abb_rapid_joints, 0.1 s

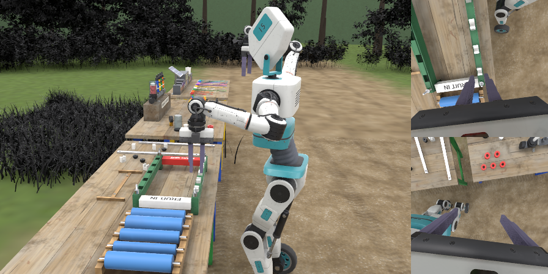R joints 9 130 19 96 -45 108 -162, 310 -403 427, 0 0 -100, 0 -100 0, 128. L joints 105 113 -89 100 87 -105 -87, 229 620 168, 0 0 -100, -96 -28 0, 29. Torso joints 369. Base. Camera -284 1879 721, 34 -89 -29, -93 -36 1
T_ROB_R: MoveAbsJ [8.5,130.0,18.8,96.1,-44.8,108.3,-162.4], vmax, fine, tool0;
T_ROB_R: g_MoveTo 128.0;
T_ROB_L: MoveAbsJ [104.7,112.7,-88.8,99.9,87.0,-105.5,-87.0], vmax, fine, tool0;
T_ROB_L: g_MoveTo 29.1;
Set_torso [368.9];
Set_base [0.0,0.0,0.0];

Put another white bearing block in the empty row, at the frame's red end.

T_ROB_R: MoveAbsJ [8.2,130.1,18.8,95.9,-44.8,108.2,-162.5], vmax, fine, tool0;
T_ROB_L: MoveAbsJ [104.6,112.5,-88.9,99.9,87.0,-105.4,-86.9], vmax, fine, tool0;
Set_base [5.5,0.0,-1.5];
